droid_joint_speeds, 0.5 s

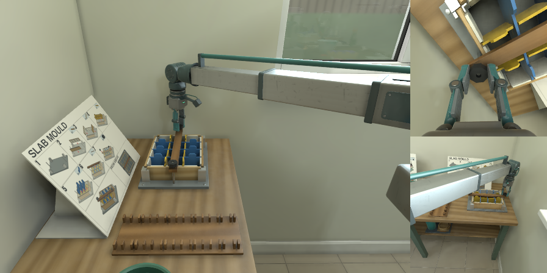R joints -49 86 261 261 0 -86 166, 689 743 100, 0 0 -100, -89 45 0, 29. Torso joints 706. Base. Camera -334 623 567, 89 1 -45, 1 -100 1

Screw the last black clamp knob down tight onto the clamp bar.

[0.00, 0.00, 0.000, 0.000, 0.00, 0.00, -1.27, 0.54, 0.000, 0.000, 0.000, 0.000]
